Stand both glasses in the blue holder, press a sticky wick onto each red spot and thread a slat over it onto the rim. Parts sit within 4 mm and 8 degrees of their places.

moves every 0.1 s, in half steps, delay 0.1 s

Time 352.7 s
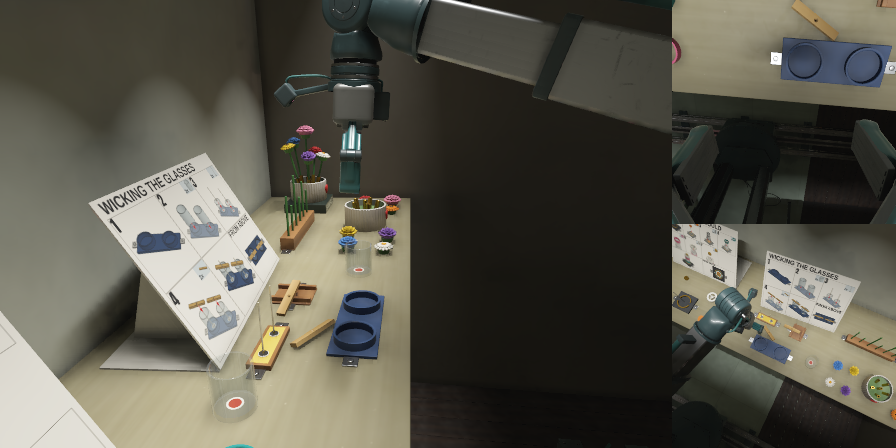C518 R504535398493600494505506600096e528486389

hold
B500498500
B500493500
B500485500
B500477500
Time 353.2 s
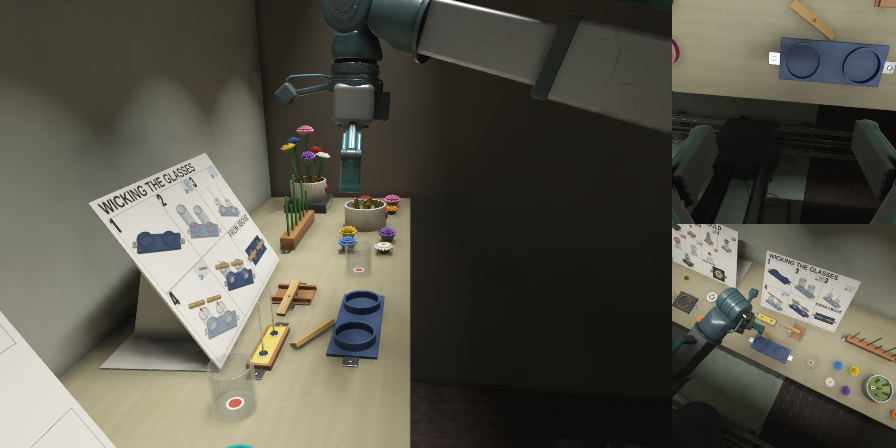C518 R504535400493600494505506600096e528486390

B500469500
B500463500
B500456500
B500450500
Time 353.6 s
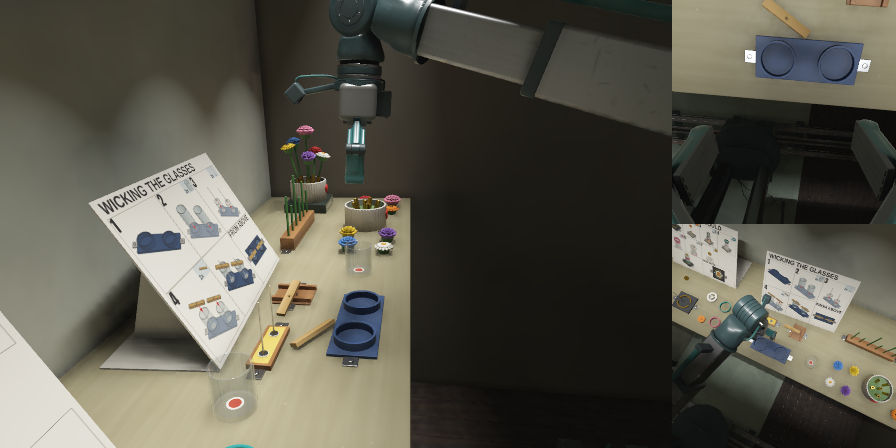C518 R506535413493600494505506600096e530486402

B500445500
B500440499
B500435499
B500431500
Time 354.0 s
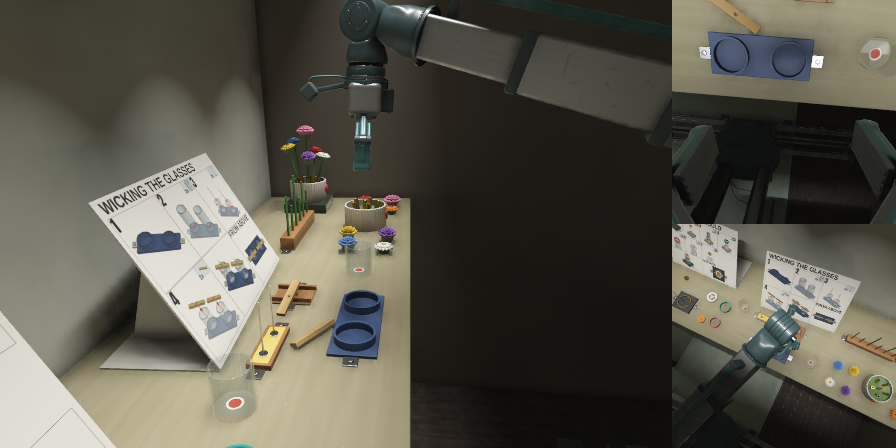C518 R510535437493600494505506600096e534486424

B500429500
B500427500
B500426500
B500425500
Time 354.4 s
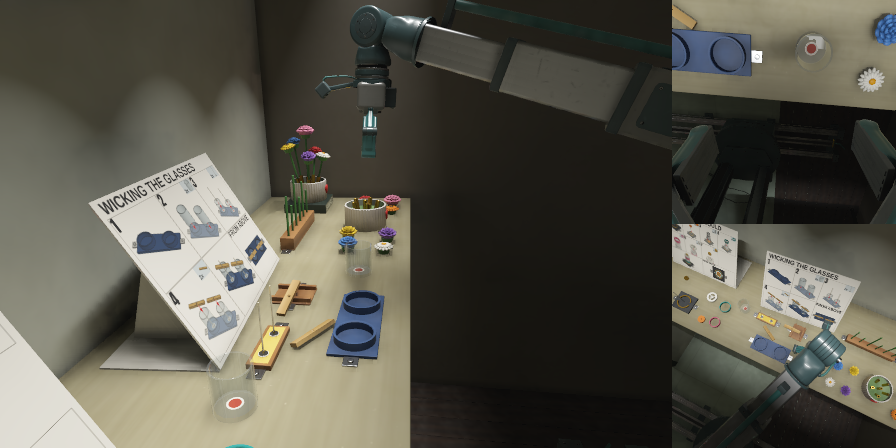C518 R515535466493600494505506600096e538486454

B500425499
B500426499
B500428500
B501430500
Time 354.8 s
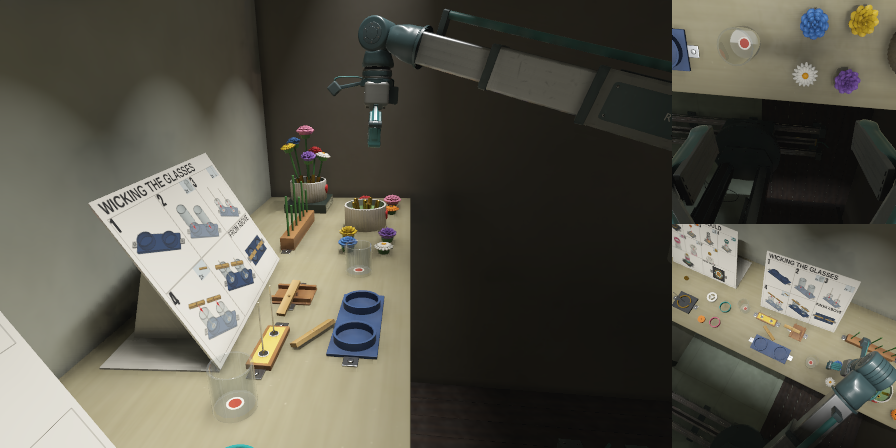C518 R520535498493600494505506600096e544486485

B501433500
B500438500
B500443500
B500448499
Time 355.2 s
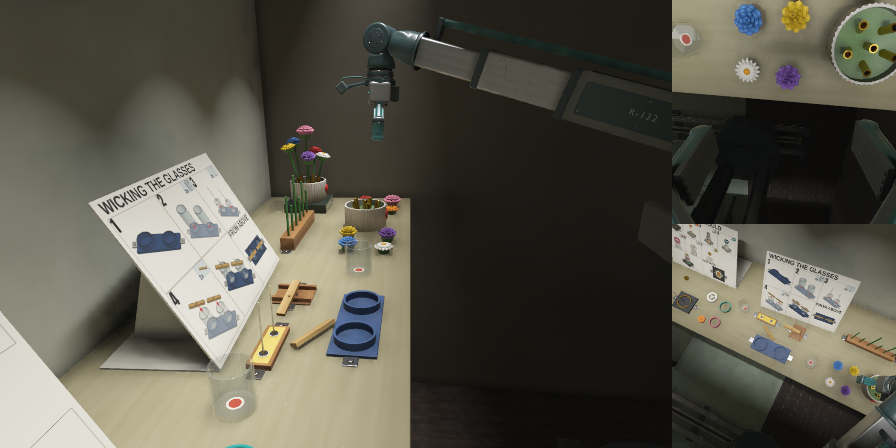C518 R524535525493600494505506600096e548486513

B500454499
B500460500
B500467500
B500475500
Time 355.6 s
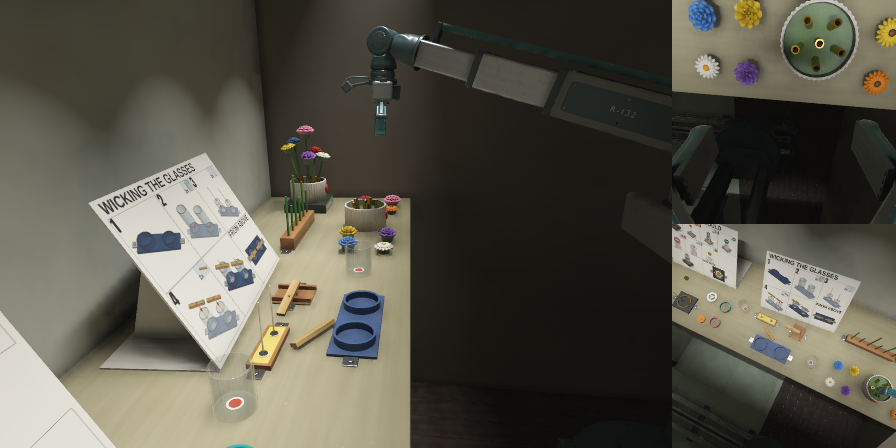C518 R527535543493600494505506600096e551486532

B500482500
B500490500
hold
hold
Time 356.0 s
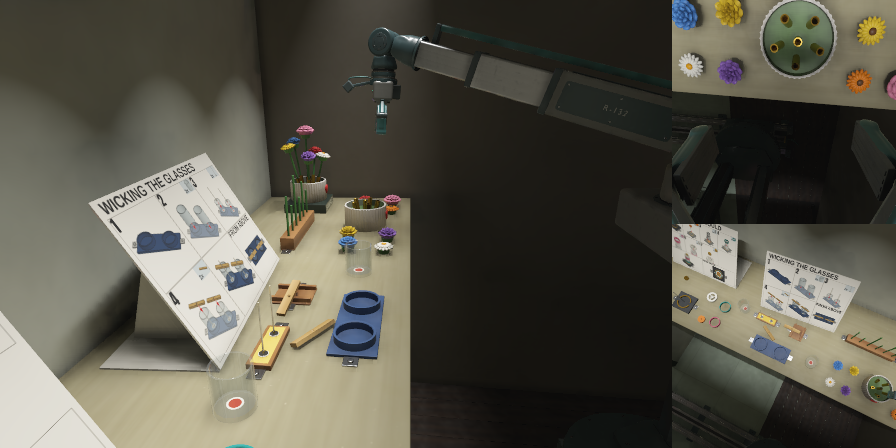C518 R528535550493600494505506600096e552486540

hold
hold
hold
hold
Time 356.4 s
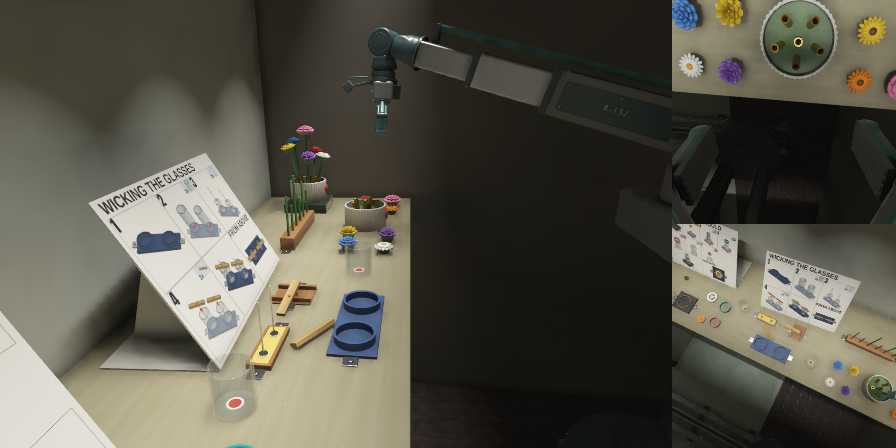C518 R528535549493600494505506600096e552486540

R498508485499498504500
R494518465499494510500
R489534432498490520500
R484548406498486529500
R482558386497484532500
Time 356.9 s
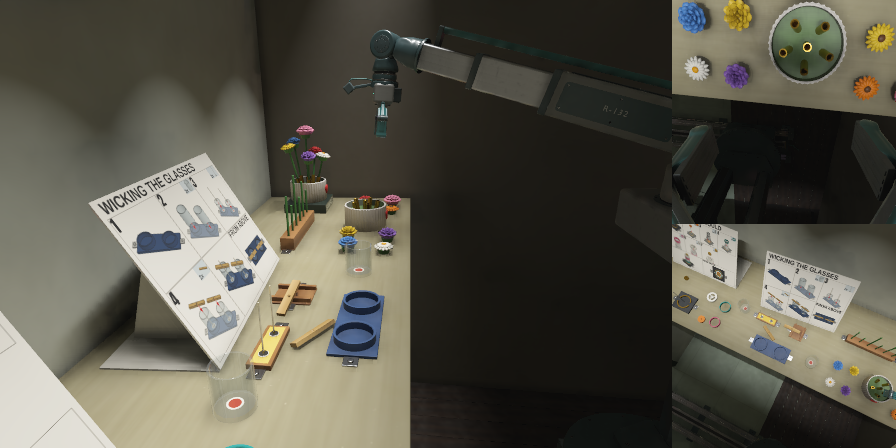C518 R527538545489599493503507600096e554488537

R480564377496482536500
R479564373496480536500
R481564373495480538500
R481566373495480538500
